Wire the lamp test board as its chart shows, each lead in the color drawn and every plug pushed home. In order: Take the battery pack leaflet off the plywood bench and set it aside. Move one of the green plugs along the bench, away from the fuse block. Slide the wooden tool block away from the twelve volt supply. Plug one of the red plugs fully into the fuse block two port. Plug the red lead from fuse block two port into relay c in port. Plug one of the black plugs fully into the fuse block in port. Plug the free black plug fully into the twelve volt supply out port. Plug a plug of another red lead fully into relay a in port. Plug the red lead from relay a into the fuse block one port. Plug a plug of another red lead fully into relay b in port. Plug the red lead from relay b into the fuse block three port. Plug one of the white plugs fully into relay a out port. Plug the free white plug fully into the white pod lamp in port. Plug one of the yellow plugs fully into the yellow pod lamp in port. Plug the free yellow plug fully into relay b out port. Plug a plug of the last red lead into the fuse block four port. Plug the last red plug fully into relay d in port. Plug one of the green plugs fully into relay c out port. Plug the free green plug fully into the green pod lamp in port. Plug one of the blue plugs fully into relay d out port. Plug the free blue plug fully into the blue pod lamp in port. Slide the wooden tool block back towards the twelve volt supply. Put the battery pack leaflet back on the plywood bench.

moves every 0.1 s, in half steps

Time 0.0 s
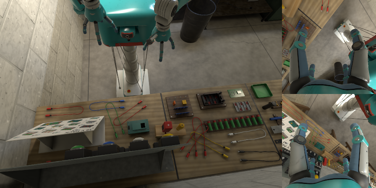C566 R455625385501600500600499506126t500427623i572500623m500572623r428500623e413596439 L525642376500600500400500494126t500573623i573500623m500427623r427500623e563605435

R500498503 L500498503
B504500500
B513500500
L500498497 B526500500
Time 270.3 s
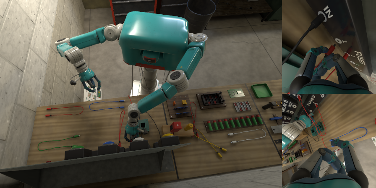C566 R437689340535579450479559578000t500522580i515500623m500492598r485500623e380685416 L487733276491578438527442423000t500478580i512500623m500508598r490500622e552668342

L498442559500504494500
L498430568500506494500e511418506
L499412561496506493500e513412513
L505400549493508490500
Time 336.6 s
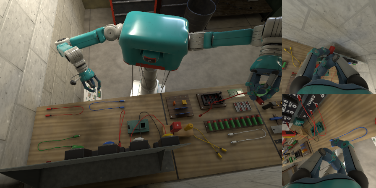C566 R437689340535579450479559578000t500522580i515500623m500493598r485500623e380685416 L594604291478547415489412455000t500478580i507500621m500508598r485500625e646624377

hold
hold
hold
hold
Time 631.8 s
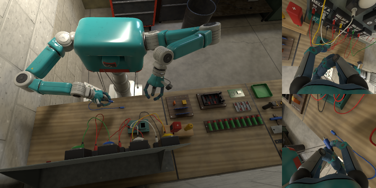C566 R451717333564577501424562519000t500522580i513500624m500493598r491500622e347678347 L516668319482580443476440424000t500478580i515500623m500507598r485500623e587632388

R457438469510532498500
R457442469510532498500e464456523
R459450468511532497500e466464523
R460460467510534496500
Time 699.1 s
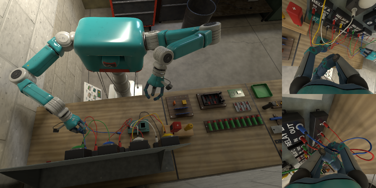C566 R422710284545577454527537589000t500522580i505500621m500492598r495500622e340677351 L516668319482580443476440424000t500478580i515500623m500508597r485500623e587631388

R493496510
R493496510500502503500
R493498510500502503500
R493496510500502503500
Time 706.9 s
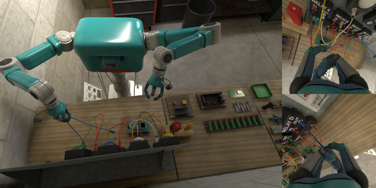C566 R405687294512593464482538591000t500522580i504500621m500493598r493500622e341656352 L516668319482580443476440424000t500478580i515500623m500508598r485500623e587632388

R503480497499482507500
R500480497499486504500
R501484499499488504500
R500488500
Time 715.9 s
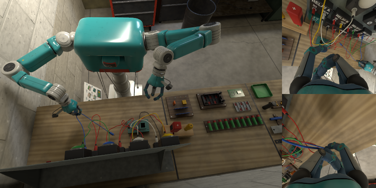C566 R404718312518595475489528596000t500522580i504500621m500493598r494500622e330671359 L516668319482580443476440424000t500478580i515500623m500508598r485500623e587632388

R469460483493494507500
R472460483494494506500
R473458482493494504500
R476458482493494504500
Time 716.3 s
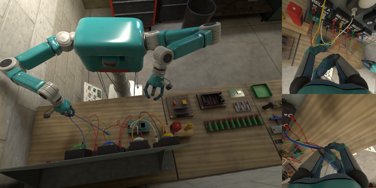C566 R398710308515594471484532593000t500522580i504500621m500492598r494500622e328667361 L516668319482580443476440424000t500478580i515500623m500508598r485500623e587632388

R474456481494494506500
R477456478494494506500
R478458476493496504500
R480460475496498504500
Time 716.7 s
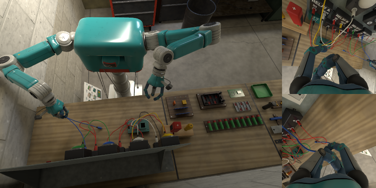C566 R393701303513593467479535591000t500522580i504500621m500493598r494500622e328663362 L516668319482580443476440424000t500478580i515500623m500507598r485500623e587632388

R481458471496498504500
R483460469
R485460469497498503500
R485462469499498504500
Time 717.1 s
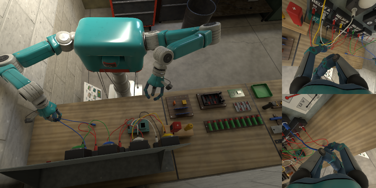C566 R389693296511593465477536590000t500522580i504500621m500492598r494500622e330660361 L516668319482580443476440424000t500478580i515500623m500508598r485500623e587632388

R488466475497500503500
R490474482497500503500
R493484490
hold
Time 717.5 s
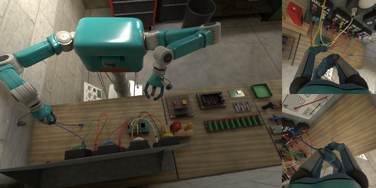C566 R387688292510593464475537589000t500522580i504500621m500493598r494500622e332658359 L516668319482580443476440424000t500478580i515500623m500507598r485500623e587632388

hold
hold
hold
hold
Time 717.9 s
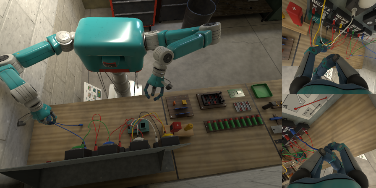C566 R387688291510593464475537589000t500522580i504500621m500493598r494500622e332658359 L516668319482580443476440424000t500478580i515500623m500508598r485500623e587632388

hold
hold
hold
hold
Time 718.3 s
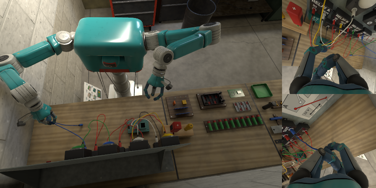C566 R387688292510593464475537589000t500522580i504500621m500492597r494500622e332658359 L516668319482580443476440424000t500478580i515500623m500508598r485500623e587632388

hold
hold
hold
hold
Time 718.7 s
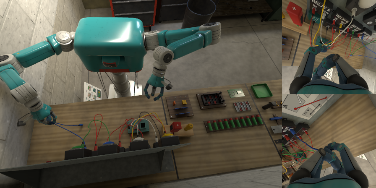C566 R387688292510593464475537589000t500522580i504500621m500493598r494500622e332658359 L516668319482580443476440424000t500478580i515500623m500507598r485500623e587632388

hold
hold
hold
hold
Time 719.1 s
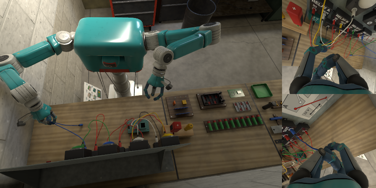C566 R387688292510593464475537589000t500522580i504500621m500492598r494500622e332658359 L516668319482580443476440424000t500478580i515500623m500508598r485500623e587632388

hold
hold
hold
hold
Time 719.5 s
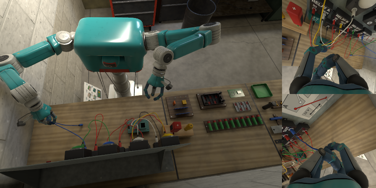C566 R387688292510593464475537589000t500522580i504500621m500493598r494500622e332658359 L516668319482580443476440424000t500478580i515500623m500507598r485500623e587632388

R501498501
R499508499499504499500
R494518497496510499500
R491522497496512499500
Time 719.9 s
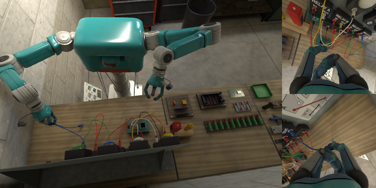C566 R386690291509592463479538590000t500522580i504500621m500493598r494500622e331659360 L516668319482580443476440424000t500478580i515500623m500508598r485500623e587632388

R491522497494512500500
R491526494494512500500
R491526494496510499500
R491528494496510499500
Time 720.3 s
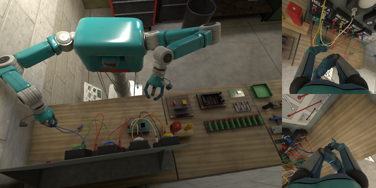C566 R385695290506591459486541590000t500522580i505500621m500492597r494500622e330662361 L516668319482580443476440424000t500478580i515500623m500508597r485500623e587632388

R494528494494512500500
R494530494494512500500
R494530494496510499500
R493532493496510499500
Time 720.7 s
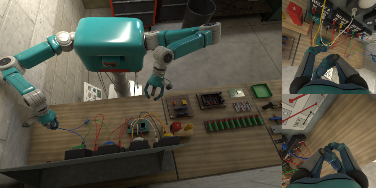C566 R383703288503589455494545589000t500522580i505500621m500493598r494500622e329665361 L516668319482580443476440424000t500478580i515500623m500507598r485500623e587632388

R494530494494510500500e500506500
R497532494494508500500e500510500 Le501506499
R497530494494508500500
R499530493496506501500
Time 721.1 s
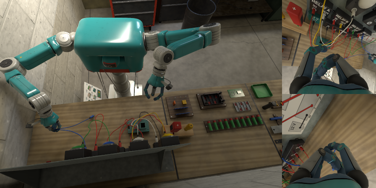C566 R382710286500588452500548588000t500522580i505500621m500492598r494500622e329668361 L516668319482580443476440424000t500478580i515500623m500508598r485500623e587632387

R500532492497506500500
R503532491496504499500
R504530493496504499500
R504526493497504500500
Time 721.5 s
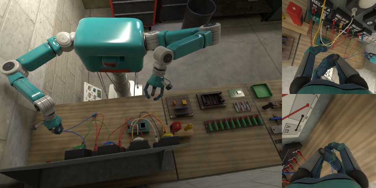C566 R382718284498586450504550586000t500522580i505500621m500493598r494500622e329672360 L516668319482580443476440424000t500478580i515500623m500507598r485500623e587632387

R503524494497502500500
hold
R500502500499500501500
hold
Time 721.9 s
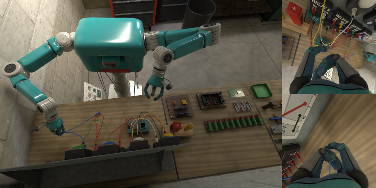C566 R383721283498586449504551586000t500522580i505500621m500493598r494500622e330674359 L516668319482580443476440424000t500478580i515500623m500507598r485500623e587632387

hold
hold
hold
R494488494500504500500
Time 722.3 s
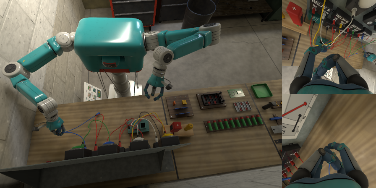C566 R383721283497586448504552586000t500522580i505500621m500492597r494500622e330674359 L516668319482580443476440424000t500478580i515500623m500508598r485500623e587632387

R491480489500506500500
R489476486500506500500
R489476486500506500500
R490474485500508500500
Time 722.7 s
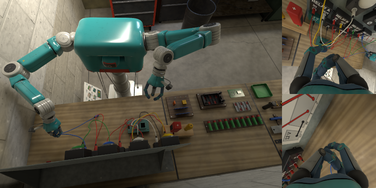C566 R380717280495586449508551585000t500522580i505500621m500493598r494500622e331672358 L516668319482580443476440424000t500478580i515500623m500507598r485500623e587632387

R490476485500508500500
R491478483500508500500
R491480480500508500500
R493482482500508500500
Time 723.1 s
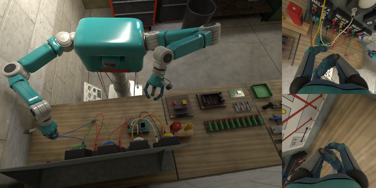C566 R378713276492586449513551585000t500522580i505500621m500492598r494500622e333671356 L516668319482580443476440424000t500478580i515500623m500508598r485500623e587632387

R493484485500508500500
R496488490
hold
hold
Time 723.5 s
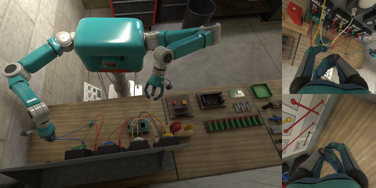C566 R377711273490586450516551585000t500522580i505500621m500492598r494500622e335670355 L516668319482580443476440424000t500478580i515500623m500507598r485500623e587632387

R500498503
R500494503
R503478503501496499500
R507458504504492499500
R510444507507490499500
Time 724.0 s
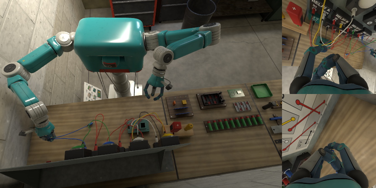C566 R378707273492587451514550586000t500522580i505500621m500492598r494500622e335668355 L516668319482580443476440424000t500478580i515500623m500508598r485500623e587632387

R510440507508488500500
R510438507508488500500
R513438507510488498500
R514438508508488500500
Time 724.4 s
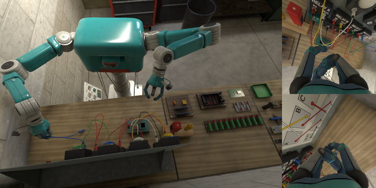C566 R380696275496589455507545589000t500522580i505500621m500492597r494500622e338662353 L516668319482580443476440424000t500478580i515500623m500508598r485500623e587632387

R516440507507488499500
R516442507506490500500
R516448507506492500500
R514456505506492500500
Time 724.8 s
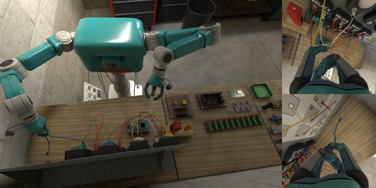C566 R384684276500592460500540592000t500522580i505500621m500493598r494500622e342657352 L516668319482580443476440424000t500478580i515500623m500507598r485500623e587632387

R509466503
R506480503
R503490503500498500500
hold
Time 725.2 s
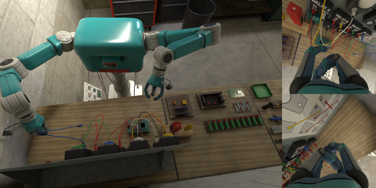C566 R386679276501593462497538592000t500522580i505500621m500492598r494500622e344654351 L516668319482580443476440424000t500478580i515500623m500508597r485500623e587632387

hold
hold
hold
hold
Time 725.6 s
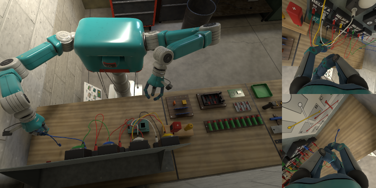C566 R386679276501593462496538592000t500522580i504500621m500493598r495500622e344654351 L516668319482580443476440424000t500478580i515500623m500507598r485500623e587632387

hold
hold
hold
hold
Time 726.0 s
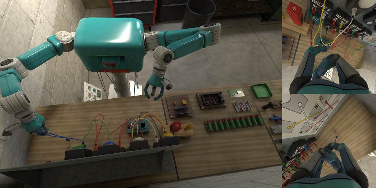C566 R386679276501593462496538592000t500522580i504500621m500493598r495500622e344654351 L516668319482580443476440424000t500478580i515500623m500508598r485500623e587632387

hold
hold
hold
hold
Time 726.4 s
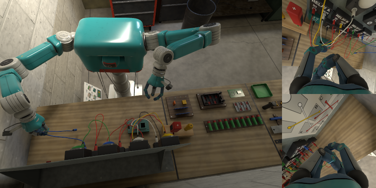C566 R386679276501593462496538592000t500522580i505500621m500492597r494500622e344654351 L516668319482580443476440424000t500478580i515500623m500508598r485500623e587632387

hold
hold
hold
hold
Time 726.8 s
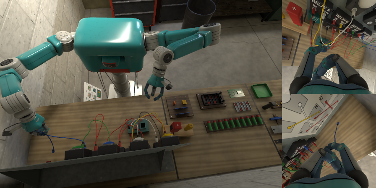C566 R386679276501593462496538592000t500522580i505500621m500493598r495500621e344654351 L516668319482580443476440424000t500478580i515500623m500507598r485500623e587632387

hold
hold
hold
hold
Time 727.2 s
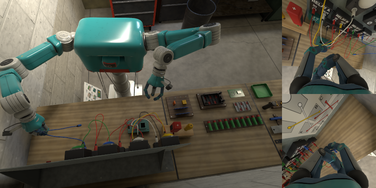C566 R386679276501593462496538592000t500522580i505500621m500492598r494500622e344654351 L516668319482580443476440424000t500478580i515500623m500508597r485500623e587632387

hold
hold
hold
hold
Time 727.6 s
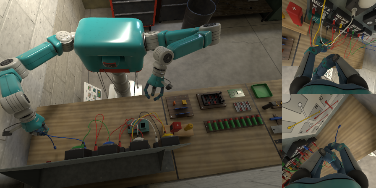C566 R386679276501593462496538592000t500522580i505500621m500493598r495500622e344654351 L516668319482580443476440424000t500478580i515500623m500507598r485500623e587632387

hold
hold
hold
hold
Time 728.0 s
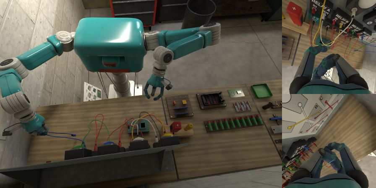C566 R386679276501593462496538592000t500522580i505500621m500493598r494500622e344654351 L516668319482580443476440424000t500478580i515500623m500508598r485500623e587632387

hold
hold
hold
hold
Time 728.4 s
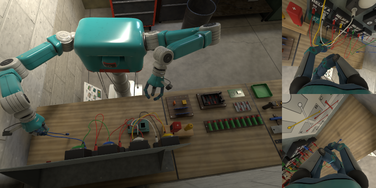C566 R386679276501593462496538592000t500522580i505500621m500492597r494500622e344654351 L516668319482580443476440424000t500478580i515500623m500508598r485500623e587632387

hold
R497502503
R496506501
R494508500
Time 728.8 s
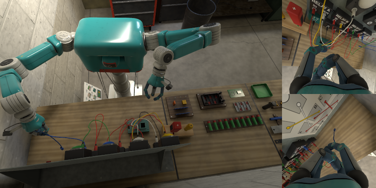C566 R385680276501593462496538592000t500522580i505500621m500493598r495500621e343655351 L516668319482580443476440424000t500478580i515500623m500507598r485500623e587632387

R496506501
R497506503
R497506503
R494510503
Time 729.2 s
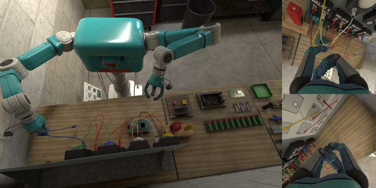C566 R384682276501593462496538592000t500522580i505500621m500492598r494500622e342656351 L516668319482580443476440424000t500478580i515500623m500508597r485500623e587632387

R494514503
R501518504
R511520506
R523514508
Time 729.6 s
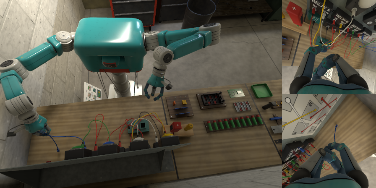C566 R385686277501593462496538592000t500522580i505500621m500493598r495500622e341658352 L516668319482580443476440424000t500478580i515500623m500507598r485500623e587632387

R531506511
R536500512
R534498511
R534500511
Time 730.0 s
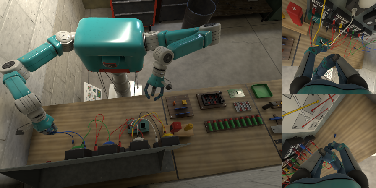C566 R392687279501593462496538592000t500522580i505500621m500492598r495500622e343658350 L516668319482580443476440424000t500478580i515500623m500508598r485500623e587632387

R534500511
R534500511
R534498511
R531498511
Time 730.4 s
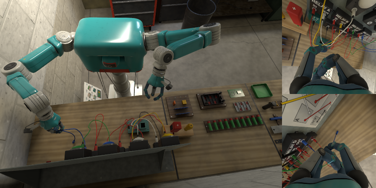C566 R399688281501593462497538592000t500522580i505500621m500492598r495500622e347658348 L516668319482580443476440424000t500478580i515500623m500507598r485500623e587632387

R526500508
R514500505
hold
R500496503
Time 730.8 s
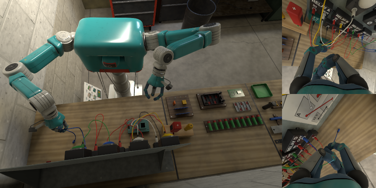C566 R402688282501593462496538592000t500522580i505500621m500493598r495500622e348658347 L516668319482580443476440424000t500478580i515500623m500507598r485500623e587632387

hold
hold
hold
R507504496
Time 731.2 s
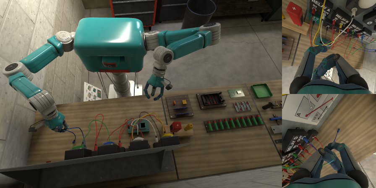C566 R403688282501593462496538592000t500522580i505500621m500492597r495500622e348658347 L516668319482580443476440424000t500478580i515500623m500508597r485500623e587632387

R514510489
R517516486497500500500
R515516484
R513520490
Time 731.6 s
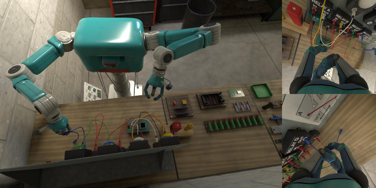C566 R406691279502592461496539592000t500522580i505500621m500493598r495500622e351660345 L516668319482580443476440424000t500478580i515500623m500507598r485500623e587632387

R508522494497502500500
R503526497
R501526499497500500500
R499526501497498500500e492506503
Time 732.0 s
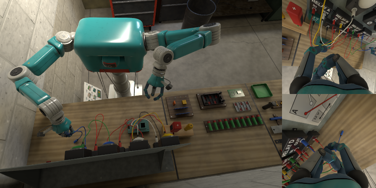C566 R407697277501592460497540591000t500522580i505500621m500492598r495500622e352663344 L516668319482580443476440424000t500478580i515500623m500508598r485500623e587632387

R500526503e490506504
R500522503497500500500e492514503
R499520501e492518503
R499510501e494508503
